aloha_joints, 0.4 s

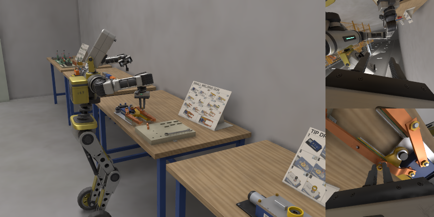R joints 102 23 -106 107 -82 77 -158, 389 -50 949, 0 -1 -100, -86 52 0, 16. L joints 125 77 -114 100 4 80 74, 354 216 1244, -20 -98 -6, 88 -21 43, 56. Torso joints 417. Base. Camera -375 -2223 1664, 38 88 -30, 92 -39 0
[2.177, 1.343, -1.990, 1.745, 0.067, 1.398, 1.290, 0.51, 1.781, 0.409, -1.851, 1.864, -1.438, 1.336, -2.756, 0.15, 0.417, 0.000, 0.000, 0.000]

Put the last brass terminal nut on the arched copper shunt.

[2.176, 1.343, -1.990, 1.744, 0.067, 1.398, 1.290, 0.51, 1.761, 0.405, -1.865, 1.861, -1.463, 1.318, -2.752, 0.00, 0.417, 0.000, 0.000, 0.000]
